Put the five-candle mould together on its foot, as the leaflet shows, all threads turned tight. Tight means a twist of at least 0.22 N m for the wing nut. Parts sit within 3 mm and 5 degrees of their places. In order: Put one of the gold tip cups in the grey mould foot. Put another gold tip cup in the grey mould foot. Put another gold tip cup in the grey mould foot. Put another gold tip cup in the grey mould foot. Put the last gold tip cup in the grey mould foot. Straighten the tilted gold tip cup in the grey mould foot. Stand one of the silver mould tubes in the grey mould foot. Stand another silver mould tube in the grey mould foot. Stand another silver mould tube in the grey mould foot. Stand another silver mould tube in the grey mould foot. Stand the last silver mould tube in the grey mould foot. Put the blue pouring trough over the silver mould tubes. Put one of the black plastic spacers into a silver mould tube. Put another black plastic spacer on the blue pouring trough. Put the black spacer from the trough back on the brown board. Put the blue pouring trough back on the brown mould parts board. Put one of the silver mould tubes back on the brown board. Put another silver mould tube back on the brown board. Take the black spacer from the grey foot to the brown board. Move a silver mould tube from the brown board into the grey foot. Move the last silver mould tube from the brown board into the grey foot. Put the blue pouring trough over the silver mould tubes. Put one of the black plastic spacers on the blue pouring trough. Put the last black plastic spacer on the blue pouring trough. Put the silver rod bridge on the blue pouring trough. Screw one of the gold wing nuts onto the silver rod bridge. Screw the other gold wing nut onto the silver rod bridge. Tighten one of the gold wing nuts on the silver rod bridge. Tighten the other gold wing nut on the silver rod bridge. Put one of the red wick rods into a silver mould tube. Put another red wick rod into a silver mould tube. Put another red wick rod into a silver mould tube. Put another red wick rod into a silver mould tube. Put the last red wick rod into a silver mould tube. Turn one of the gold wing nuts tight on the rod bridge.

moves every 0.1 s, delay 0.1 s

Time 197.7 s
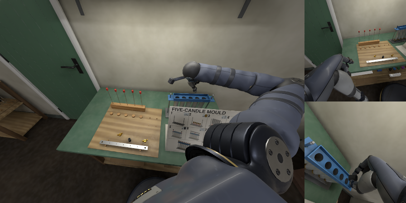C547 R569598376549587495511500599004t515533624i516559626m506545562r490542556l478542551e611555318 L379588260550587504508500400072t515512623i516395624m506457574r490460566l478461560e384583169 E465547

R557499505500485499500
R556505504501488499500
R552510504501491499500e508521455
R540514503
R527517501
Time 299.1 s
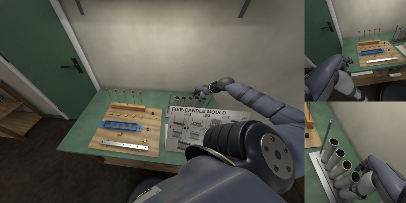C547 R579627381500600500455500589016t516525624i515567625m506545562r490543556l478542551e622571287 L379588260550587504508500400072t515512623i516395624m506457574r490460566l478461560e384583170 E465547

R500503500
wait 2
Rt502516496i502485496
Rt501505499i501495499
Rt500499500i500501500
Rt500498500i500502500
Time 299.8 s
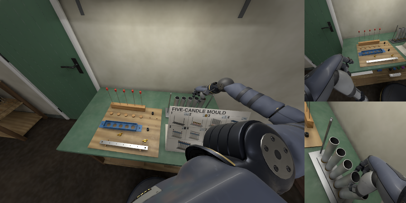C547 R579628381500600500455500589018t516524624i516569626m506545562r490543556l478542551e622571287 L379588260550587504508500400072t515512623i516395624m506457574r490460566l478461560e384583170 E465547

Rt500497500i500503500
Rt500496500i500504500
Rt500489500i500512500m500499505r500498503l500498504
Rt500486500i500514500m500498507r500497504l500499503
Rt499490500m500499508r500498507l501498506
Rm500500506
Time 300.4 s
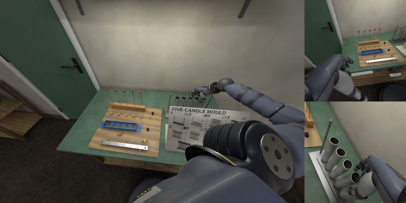C547 R579628381500600500455500589034t516513624i515580626m506544567r490541559l478540554e622571287 L379588260550587504508500400072t515512623i516395624m506457574r490460566l478461560e384583170 E465547

Rm500500505r500500504l500500503
Rr500500502l500500502
R500498500r500500502l500500502
R500490500r500500502
R497480500
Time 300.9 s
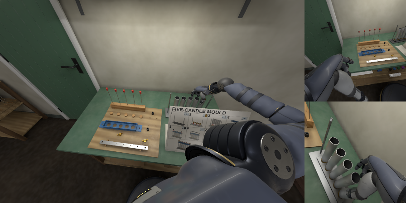C547 R579627381500600500455500589041t515508624i516585626m506543574r490540565l478539558e622571287 L379588260550587504508500400072t515512623i516395624m506457574r490460566l478461560e384583170 E465547

R488474501500501500500e499499505
R476472502500503500500
R462474503500505500500
R452478502500505500500
R447483500500505500500e492486533
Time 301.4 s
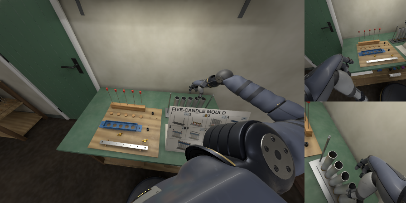C547 R569615382500600500459500591041t515508624i516585626m506543574r490540566l479539559e621568292 L379588260550587504508500400072t515512623i516395624m506457574r490460566l478461560e384583170 E465547

R446487498500506500500e489486536
R445491495500506500500e486481539
R445494493500506500500e483476541
R445498490499506501500
R445501489499506501500
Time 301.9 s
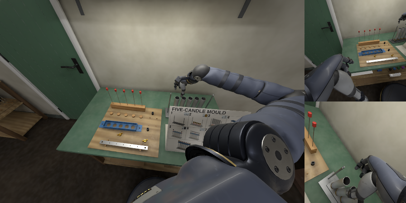C547 R541608380501600500469500595041t515508624i516585626m506543574r490540566l479539559e615558311 L379587260550587504508500400072t515512623i516395624m506457574r490460566l478461560e384583170 E465547

R445504487500506501500
R446507486500506500500
R447509485500506500500
R447512484500506501500
R448514484500506501500
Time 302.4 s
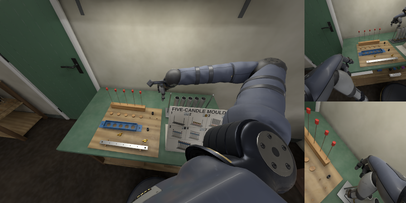C547 R512611374501600500480501598041t515508624i516585626m506543574r490540566l479539559e595545335 L379587260550587504508500400072t515512623i516395624m506457574r490460566l478461560e384583170 E465547

R449516483500506500500e437491532
R450518483500506500500e436496527
R451521483500506500500e436503521
R452523483500506501500e435510514
R453524483500506501500e439513509
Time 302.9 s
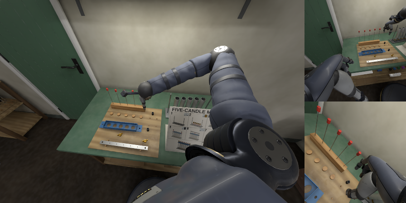C547 R485621365501600500491500600041t515508624i516585626m506543574r490540566l479539559e561543352 L379588260549587504508500400072t515512623i516395624m506457574r490460566l478461560e385584170 E465547

R454526484500506500500e441518504
R455528484500505500500e442520499
R457531484500505500500e445523494
R458532486500506501500e449526490
R461537487500506500500e452529486
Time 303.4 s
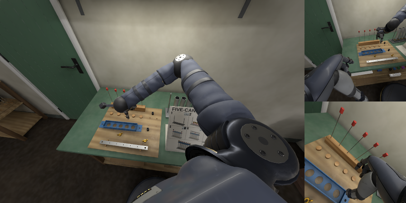C547 R460634357500600500501500600041t515508624i516585626m506543574r490540566l479539559e529551353 L379587260549587504508500400072t515512623i516395624m506457574r490460566l478461560e384583170 E465547

R464538488500506500500e457529483
R473540490500505501500e464531482
R481539493501504501500
R491535497
R497529499
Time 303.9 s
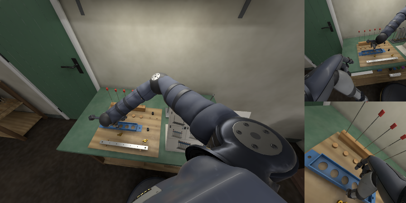C547 R443655351500600500511500599041t515508624i516585626m506543574r490540566l479539559e508568345 L380588260550587504508500400072t515512623i516395624m506457574r490460566l478461560e385583170 E465547

R500517501
hold
R501500500
hold
Rt500504500i499497500
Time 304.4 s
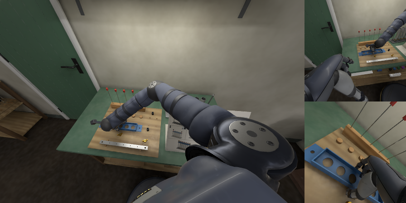C547 R442664351500600500512500599041t515508624i516585626m506543574r490540566l479539559e506573342 L379588260550587504508500400072t515512623i516395624m506457574r490460566l478461560e384583170 E465547

Rt500505500i499496500
hold
Rt500504500i500496500
Rt500503500i500495500
Rt500503500
Rt501504500i501495500
